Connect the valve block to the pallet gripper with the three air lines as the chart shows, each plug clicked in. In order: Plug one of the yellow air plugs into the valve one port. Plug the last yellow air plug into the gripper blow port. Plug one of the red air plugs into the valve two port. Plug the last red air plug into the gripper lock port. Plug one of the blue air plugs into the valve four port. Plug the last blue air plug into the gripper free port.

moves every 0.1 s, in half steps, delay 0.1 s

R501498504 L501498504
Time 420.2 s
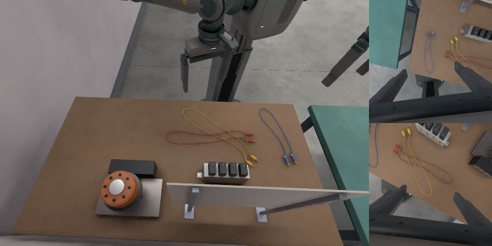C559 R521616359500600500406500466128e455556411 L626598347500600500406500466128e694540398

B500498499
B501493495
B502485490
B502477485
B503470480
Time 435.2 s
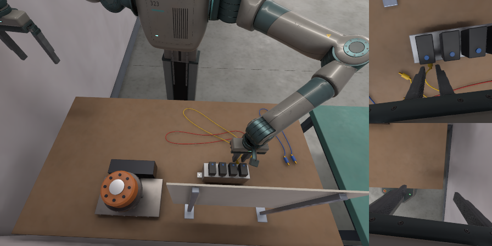C559 R364616392500600500401500517128e332557471 L566689317500600500400500500028e630587363

L561478532500436500500
L567494524500426500500
L569504518500422500500
L567510515500426500500e533500541
L562512514500432500500e527502538
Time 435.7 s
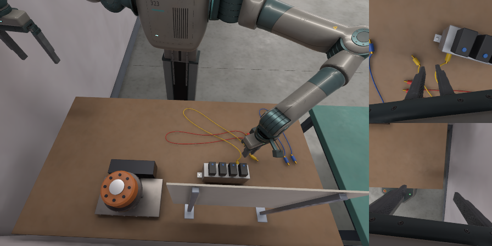C559 R364616392500600500401500517128e332557471 L579688322500600500411500455028e638587373

L552510512500442500500
L542508508500452500500
L533506507500464500500
L523506506500476500500
L514504506500486500500
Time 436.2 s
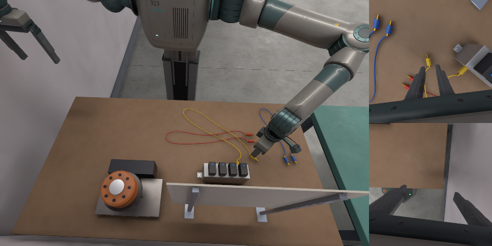C559 R364616392500600500401500517128e332556471 L587690323500600500430500429028e642588378

hold
L503498503
hold
hold
L500516500
L500536500
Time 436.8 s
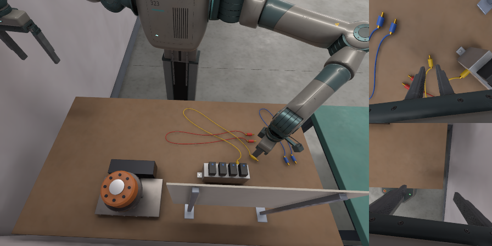C559 R364616392500600500401500517128e332556471 L588690323500600500432500427028e643588379

L501556501
L501564501
L501558501
L500548503
L500534503
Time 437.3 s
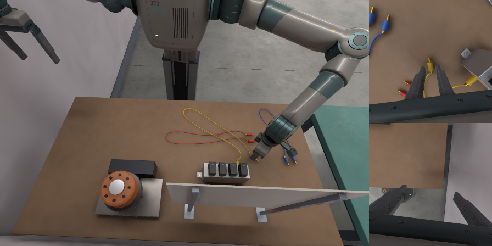C559 R364616392500600500401500517128e332556471 L588701323500600500432500427028e640592376

L500524503
L501514501
L501510501
hold
L500506503
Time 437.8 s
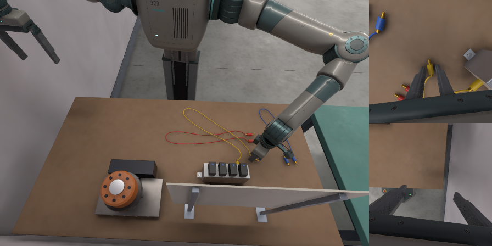C559 R364616392500600500401500517128e332557471 L588705323500600500432500427028e640594375

hold
hold
hold
L501500501500500500472
hold
hold
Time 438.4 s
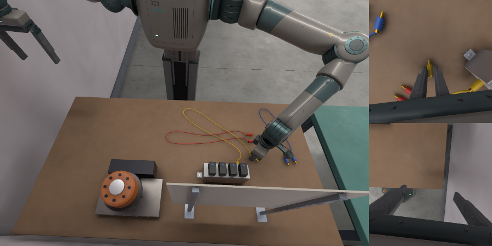C559 R364616392500600500401500517128e332556471 L588705323500600500432500427014e639594375

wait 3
L500488503e499488496
L500472503
L501450501
L501436501
L501436501
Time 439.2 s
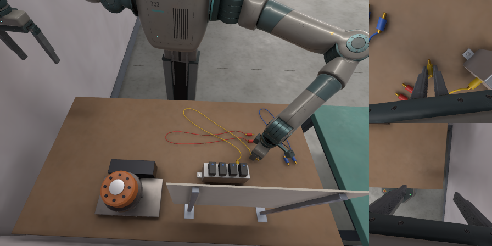C559 R364616392500600500401500517128e332557471 L588701323500600500432500427014e641591376

L500446503
L500464503
hold
hold
hold
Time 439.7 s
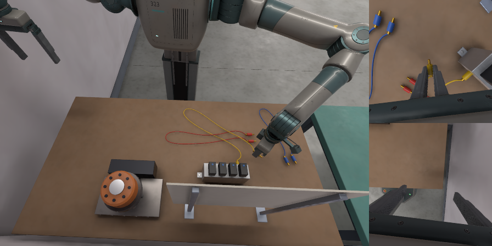C559 R364616392500600500401500517128e332557471 L588693323500600500432500427014e642589378

hold
L480492503500504500500
L458486506500508500500
L424476506500514500500
L395470509500520500500
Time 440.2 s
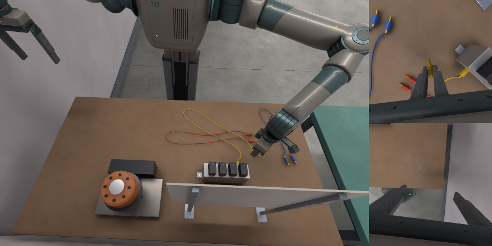C559 R364616392500600500401500517128e332557471 L583691324500600500429500429014e640589375

L369468511500526500500e437488421
L350470515500530500500e425484408
L339474515500534500500
L335480516500534500500
L333484515500534503500
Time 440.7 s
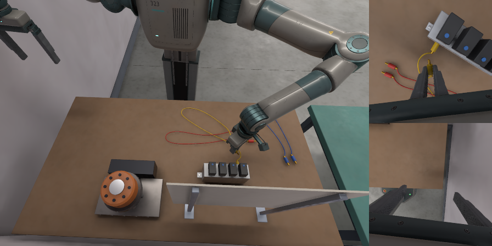C559 R364616392500600500401500517128e332557471 L554686326501600500417501445014e626586358

L332488516500534503500e374500403
L332494516500534503500e364502407
L332496516500534500500e358502413
L332500516500534500500e350510422
L333502515499534501500e343512431
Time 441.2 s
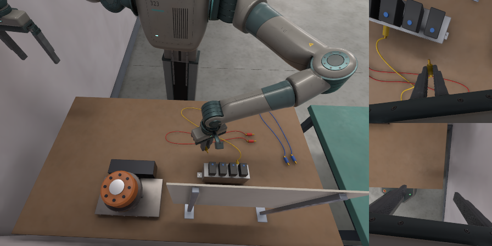C559 R364616392500600500401500517128e332556471 L521685329501600500406501465014e599587340

L333504515500534503500e338514441
L333506515500534503500
L333512515500534503500
L336518509499534501500
L349528499499532501500
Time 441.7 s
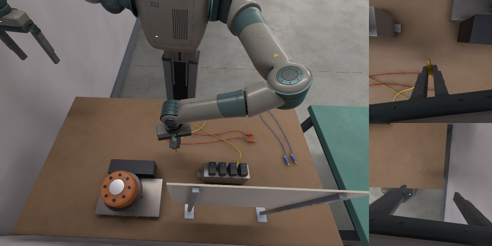C559 R364616392500600500401500517128e332557471 L488687331501600500401501488014e568590331

L366534485499530501500
L395538469500524503500
L423538461500518503500
L453530462
L473522470
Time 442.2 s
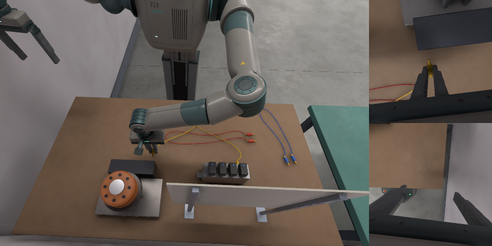C559 R364616392500600500401500517128e332556471 L467694326501600501400500504014e547597330

L487512482
L496506490497502500500
hold
hold
L503498503
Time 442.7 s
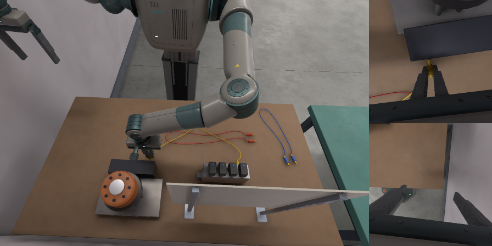C559 R364616392500600500401500517128e332557471 L465696323500600500400500505014e544599331

hold
L501498501
L503496494
L501496487
L501496484
L501498482
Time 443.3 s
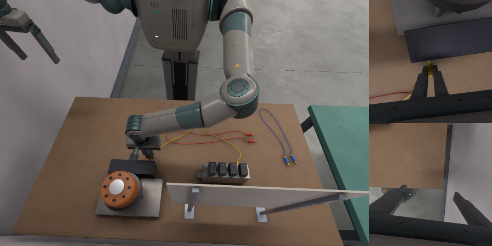C559 R364616392500600500401500517128e332557471 L465696322500600500400500505014e544599331

L501498479
L501498476
L500498472
L498498467
L498498473
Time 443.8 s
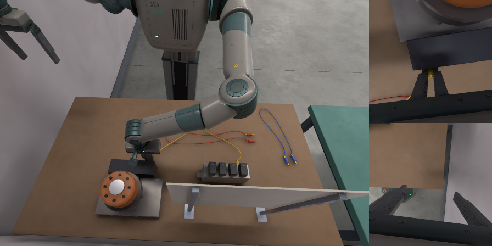C559 R364616392500600500401500517128e332557471 L465696318501600501400501505014e543599331

L498498479
L500498494
L501498507e504492501
L500498508e501492501
Le499494501
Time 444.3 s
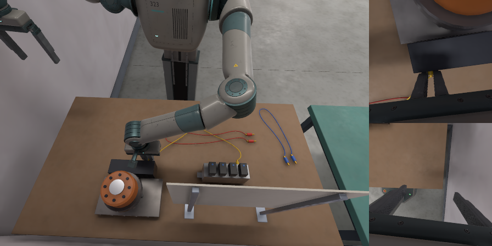C559 R364616392500600500401500517128e332556471 L465696317501600500400501505014e543599331

hold
hold
hold
hold
L500498508501500501514
hold
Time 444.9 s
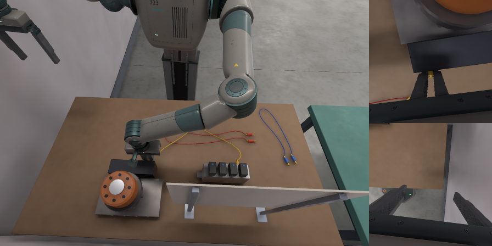C559 R364616392500600500401500517128e332556471 L465696317501600499400501505014e543598331

hold
hold
hold
hold
hold
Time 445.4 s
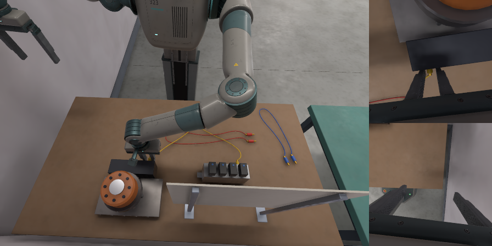C559 R364616392500600500401500517128e332556471 L464696318500600500400500505028e543598331

L504496501
hold
hold
L504498501
hold
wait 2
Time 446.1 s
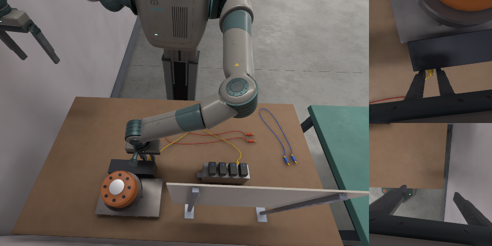C559 R364616392500600500401500517128e332556471 L465696318500600500400500505028e544598331

L503478511
L507458524500498500500
L530438538500488500500
L561432549500476500500
L606446549500460500500
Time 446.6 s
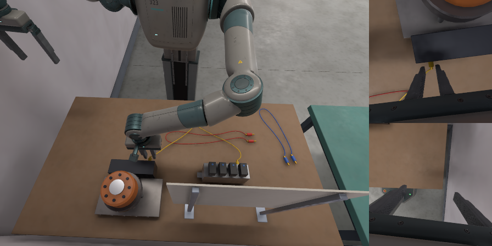C559 R364616392500600500401500517128e332556471 L468689322500600500400500500028e549593330

L642466545500446500500
L666486537501438499500e657480515
L676496536503434500500e666486526
L680500534503434500500
L680500534501432499500
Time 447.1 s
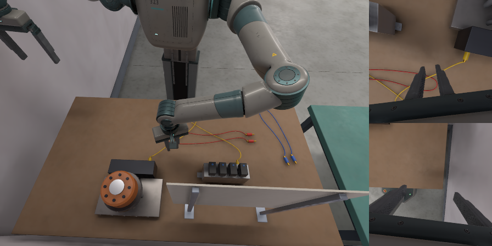C559 R364616392500600500401500517128e332556471 L498685329500600499408499461028e579588333

L680500534501432499500
L678500533501434499500
L678500533501434499500e660498585
L678500533500434500500e657494600
L678502533500434500500e653494612
